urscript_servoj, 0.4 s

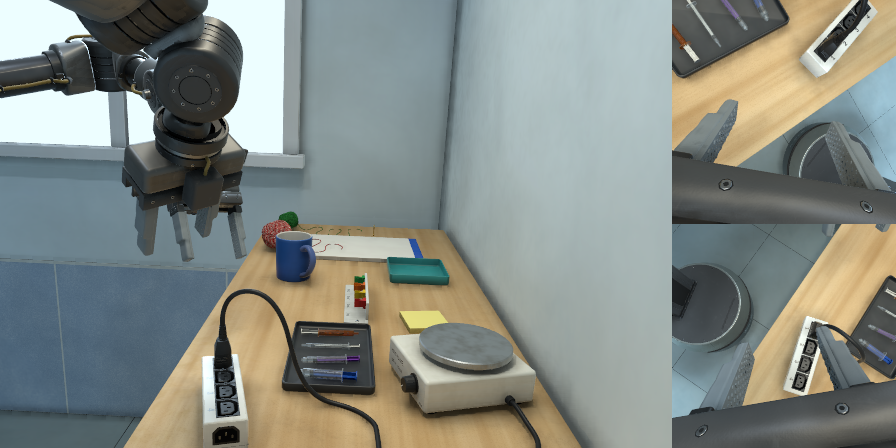R joints 123 26 -126 95 -34 45 -126, 536 -103 243, -16 50 -85, 85 51 14, 60. L joints 106 33 -110 101 -45 12 107, 578 116 154, 16 -49 -86, -85 -51 14, 84. Torso joints 677. Base. Camera 580 -722 407, 22 95 -24, 98 -21 4
servoj([2.1551, 0.4491, -2.1935, 1.6656, -0.5911, 0.7868, -2.2075]) # right
rq_move(116) # right
servoj([1.8502, 0.5804, -1.9169, 1.7693, -0.7831, 0.2094, 1.8662]) # left
rq_move(60) # left
set_torso([0.677])
set_base([0.000, 0.000, 0.0000])

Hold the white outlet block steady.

servoj([1.9812, 0.5449, -2.1166, 1.6498, -0.5139, 0.6503, -1.9806]) # right
rq_move(132) # right
servoj([1.7586, 0.5530, -1.9191, 1.7050, -0.6139, 0.2762, 1.5414]) # left
rq_move(70) # left
